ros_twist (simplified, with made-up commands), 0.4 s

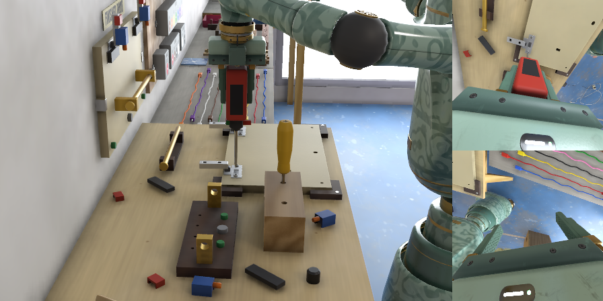R 438 -344 281, -1 1 -100, 57 -82 -1, 110. L 548 257 198, 0 -1 -100, -99 -15 0, 42. Base. Camera 390 1494 593, 13 -92 -38, -99 -14 0

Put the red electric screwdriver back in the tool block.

right_twist: {linear: {x: 0.000, y: 0.000, z: 0.000}, angular: {x: 0.00, y: 0.00, z: 0.00}}
right_gripper: {position: 0.110}
left_twist: {linear: {x: 0.004, y: 0.060, z: 0.011}, angular: {x: 0.00, y: 0.00, z: 0.00}}
left_gripper: {position: 0.031}
cmd_vel: {linear: {x: 0.000, y: 0.000}, angular: {z: 0.000}}
